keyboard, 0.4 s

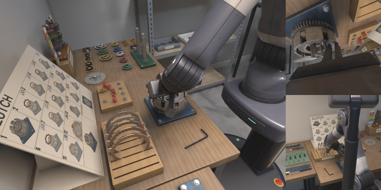R 20 383 476, -27 75 60, -95 -8 -31, 12. Base. Camera 1344, -5 63 78, 100 8 0

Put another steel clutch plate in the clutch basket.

> a1 z15
